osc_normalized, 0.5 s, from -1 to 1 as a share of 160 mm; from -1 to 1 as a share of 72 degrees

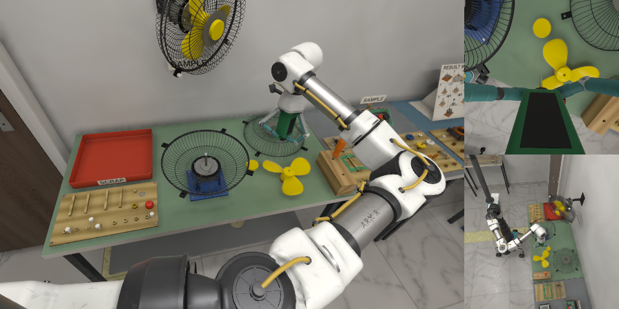R 556 -414 1037, 0 -1 -100, 11 -99 1, 26, tips 0 -20 165, 16 10 166, -17 10 165. Base. Camera -39 -154 1601, 69 -10 -72, -9 -99 6

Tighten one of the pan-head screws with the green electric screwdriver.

[0.064, 0.705, 0.021, 0.003, 0.004, 0.165, 0.87, 0.000, 0.000, 0.000, 0.000, 0.000, 0.000, 0.000, 0.000, 0.000, 0.000, 0.000, 0.000]
